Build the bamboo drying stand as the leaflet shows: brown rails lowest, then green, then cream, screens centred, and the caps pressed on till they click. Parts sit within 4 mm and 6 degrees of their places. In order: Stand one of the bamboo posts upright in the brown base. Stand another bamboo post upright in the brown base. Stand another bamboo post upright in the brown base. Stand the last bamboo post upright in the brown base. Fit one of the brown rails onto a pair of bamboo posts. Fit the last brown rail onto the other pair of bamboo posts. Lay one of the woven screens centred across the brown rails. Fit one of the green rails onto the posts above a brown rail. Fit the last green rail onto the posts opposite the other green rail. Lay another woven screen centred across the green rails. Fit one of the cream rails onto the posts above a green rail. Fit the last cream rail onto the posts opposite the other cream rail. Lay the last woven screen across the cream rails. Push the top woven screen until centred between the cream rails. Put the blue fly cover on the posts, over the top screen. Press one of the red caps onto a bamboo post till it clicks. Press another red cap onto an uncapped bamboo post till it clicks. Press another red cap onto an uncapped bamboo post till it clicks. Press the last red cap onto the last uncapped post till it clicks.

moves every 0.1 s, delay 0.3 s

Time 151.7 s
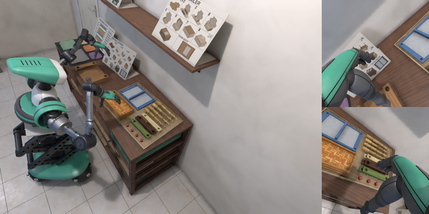C547 R444727461500600499585501552096t515488623i521606624m504606625r487607622l472604602e421742393 L406714584500600500415500447096t515512623i521394624m504394625r487393622l472396602e333730591

hold
R499497499e499497499 L499496500
R498490499e496489496 L498489499e498491498
R498482499501500499500e492479494 L497481498501500499500e498484495
R497475499e491472494 L497474498e498479492
R497471499e492470496 L497470498500500499500e500476490
R499471499e493470498 L499471499e500476490
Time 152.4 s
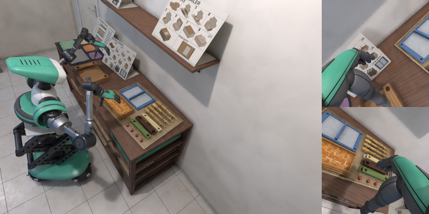C547 R444725461500600499585501552096t515488623i521606624m504606625r487607622l472604602e420740392 L406711584500600500415500447096t515512623i521394624m504394625r487393622l472396602e333728591

R501474500e493471497 L501475501e499476491
R501478501e492473496 L501479501e498478492
R500478501e493474496 L501478500e498479492
R500478500e493474496 L500478500e498479493
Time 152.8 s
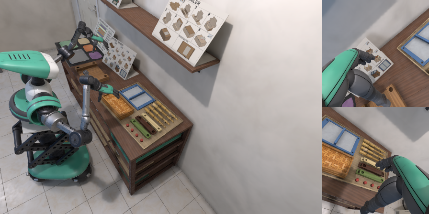C547 R443713460500600500585499552096t515488623i521606624m504606625r487607622l472604602e417729391 L405699583501600501415502447096t515512623i521394624m504394625r487393622l472396602e333718587

R500480500e494477497 L500480500e499481493
R501482500e494478497 L501482500e498482494
R501482501e495479498 L501482501e499482493
R501481500e495478498 L501483501e500482493
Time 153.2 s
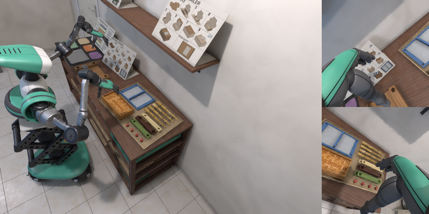C547 R443704461500600500585500552096t515488623i521606624m504606625r487607622l472604602e414717389 L405690583501600501415501447096t515512623i521394624m504394625r487393622l472396602e332709584

R500482501e495478498 L501483501e501484492
R501487500499500500500e493479495 L501488501e500487493
R501494501e495486496 L501494501500500501500e500494495
R501500500500500501500 L501500501e502500497
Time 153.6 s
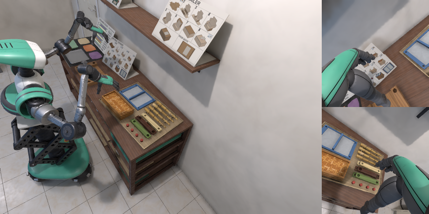C547 R443696461500600500585500552096t515488623i521606624m504606625r487607622l472604602e412708389 L406682584501600501415501447096t515512623i521394624m504394625r487393622l472396602e332701581

hold
hold
hold
hold
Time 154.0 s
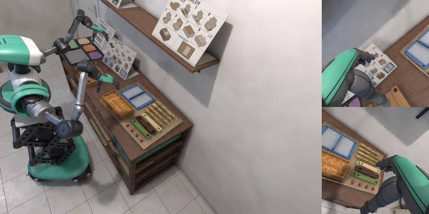C547 R443695461499600499585501552096t515488623i521606624m504606625r487607622l472604602e410703387 L406681584500600501415500447096t515512623i521394624m504394625r487393622l472396602e332698579

B501495497
B504484491
L502499498500500500500 B508470482
B512458474
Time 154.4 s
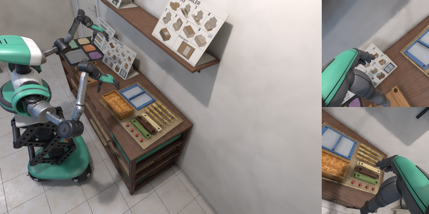C547 R444695461499600500585501552096t515488623i521606624m504606625r487607622l472604602e410703387 L406681584500600501415500447096t515512623i521394624m504394625r487393622l472396602e333699579

R506502494 B514448468
B515441465
B515439464
B515441465
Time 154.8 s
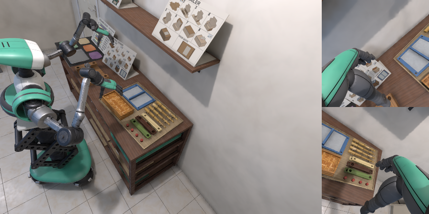C547 R453694444500600499588501547096t515488623i521606624m504606625r487607622l472604602e415703375 L423681569500600500412500452096t515512623i521394624m504394625r487393622l472396602e346699570

B513448468
B511457474
B508470482
B505483490
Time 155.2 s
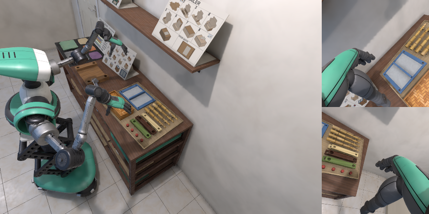C547 R468694411499600500592501538096t515488623i521606624m504606625r487607622l472604602e423703347 L451681538500600501408500461096t515512623i521394624m504394625r487393622l472396602e374698548

B504491494
B508485490
B514473482
B520460474
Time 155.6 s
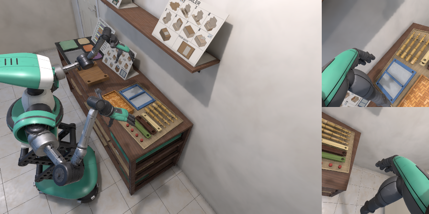C547 R474695396499600500594501534096t515488623i521606624m504606625r487607622l472604602e426703331 L462680523500600501406500465096t515512623i521394624m504394625r487393622l472396602e388698535

B524452468
B527445464
B527444463
B526447465
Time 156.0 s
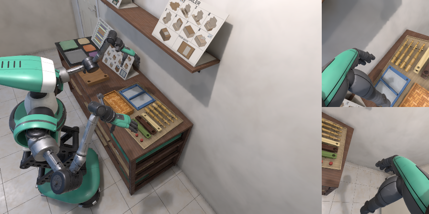C547 R481694381500600499596501529096t515488623i521606624m504606625r487607622l472604602e429703320 L476681509501600500404500471096t515512623i521394624m504394625r487393622l472396602e401699525

B523453469
B520461474
B514472482
B507486491
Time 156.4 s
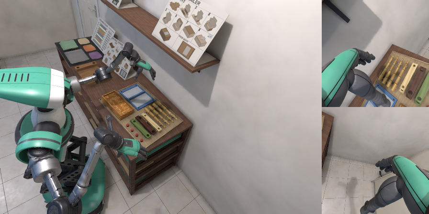C547 R493694348499600500598501519096t515488623i521606624m504606625r487607622l472604602e435703294 L502681476500600501402500481096t515512623i521394624m504394625r487393622l472396602e428698501

hold
hold
hold
L501500498
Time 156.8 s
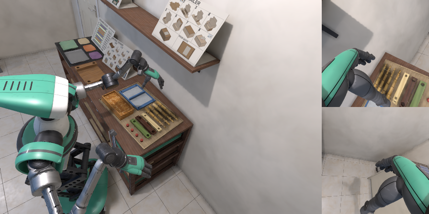C547 R498695333499600501599501514096t515488623i521606624m504606625r487607622l472604602e437703279 L512681460500600501401500485096t515512623i521394624m504394625r487393622l472396602e442698486

hold
hold
hold
hold
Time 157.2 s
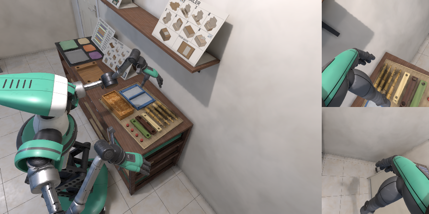C547 R497694335499600500599501514096t515488623i521606624m504606625r487607622l472604602e437703280 L511680463500600500401500485096t515512623i521394624m504394625r487393622l472396602e441698487

hold
hold
R501501500
R503502505501498499500
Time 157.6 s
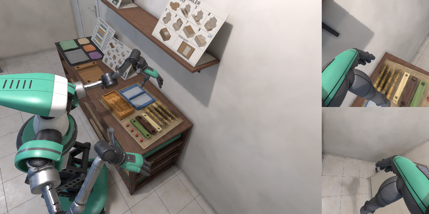C547 R497694335499600500599501514096t515488623i521606624m504606625r487607622l472604602e437703280 L511680462500600500401500485096t515512623i521394624m504394625r487393622l472396602e442698486

R509506516504495498500
R515511528507491497500e505506504
R520517541510488496500e507510505
R522521551513486495500e508511507
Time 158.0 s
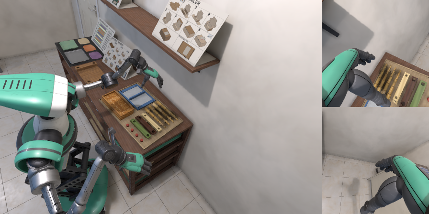C547 R498695336500600501599500516096t515488623i521606624m504606625r487607622l472604602e437703280 L511680462500600501401500485096t515512623i521394624m504394625r487393622l472396602e442698486

R522525560516484494500e509515508
R518524565519483493500e508516509
R513524566521484494500e508520509
R507520563522486494500e506519509
